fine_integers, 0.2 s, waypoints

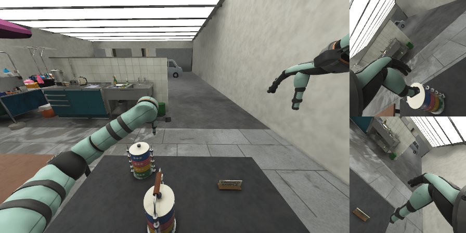R 472 -271 598, 21 2 -98, 97 9 21, 81, tips 13 -10 103, 18 89 104, 3 90 105. L 600 168 383, 15 4 -99, -96 -24 -16, 43, tips 13 -12 104, 20 -67 105, 5 -67 105. Base. Camera 105 10 696, 90 10 -43, 10 -99 0
47202,-27089,59804,20185,22058,2302,8060,1273,-1042,10328,1782,8903,10426,341,8966,10526,60042,16771,38251,-23741,18524,-1459,4268,1297,-1159,10427,1994,-6696,10545,550,-6678,10504,0,0,0

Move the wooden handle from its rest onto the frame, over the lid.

47243,-26825,59846,20177,22052,2280,8060,1258,-1032,10331,1785,8896,10429,337,8961,10529,60091,17009,38188,-23745,18526,-1463,4256,1280,-1131,10424,1992,-6706,10544,552,-6664,10501,-643,-1055,-415
